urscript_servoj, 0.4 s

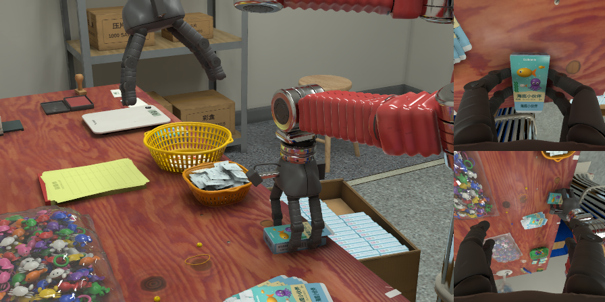R joints 96 36 -70 65 -78 106 37, 607 -240 298, -13 32 -94, -99 4 15, 126, tips 18 -74 147, 18 74 146, -18 74 146, -18 -74 147. L joints 82 -9 -100 77 -101 79 -13, 417 -161 19, -1 0 -100, -19 -98 1, 56, tips 18 36 147, 18 -36 147, -18 -36 146, -18 36 147. Torso joints 381. Camera 911 577 541, -41 -83 -38, -90 44 -1
servoj([1.6675, 0.6311, -1.2136, 1.1270, -1.3649, 1.8511, 0.6403]) # right
rq_move(0) # right
set_thumb([0.018, -0.074, 0.147]) # right
set_index([0.018, 0.074, 0.146]) # right
set_middle([-0.018, 0.074, 0.146]) # right
set_ring([-0.018, -0.074, 0.147]) # right
servoj([1.4266, -0.1514, -1.7492, 1.3492, -1.7642, 1.3799, -0.2274]) # left
rq_move(142) # left
set_thumb([0.018, 0.036, 0.147]) # left
set_index([0.018, -0.036, 0.147]) # left
set_middle([-0.018, -0.036, 0.146]) # left
set_ring([-0.018, 0.036, 0.147]) # left
set_torso([0.381])

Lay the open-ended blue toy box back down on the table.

rq_move(94) # left
set_thumb([0.018, 0.049, 0.147]) # left
set_index([0.018, -0.049, 0.147]) # left
set_middle([-0.018, -0.049, 0.146]) # left
set_ring([-0.018, 0.049, 0.147]) # left
